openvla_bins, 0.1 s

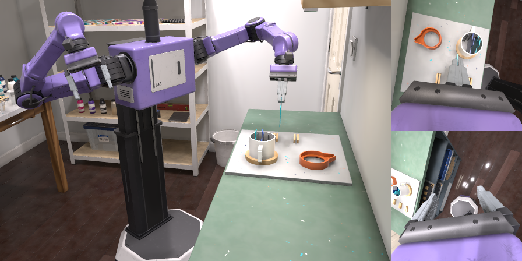R -315 -124 1071, 34 94 4, -92 34 -17, 94. L 311 -115 1262, -10 99 -13, -96 -6 26, 2. Base. Camera 584, -4 -93 -37

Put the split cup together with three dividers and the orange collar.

128 128 128 128 128 128 255 119 133 113 128 128 128 0 128 128 128
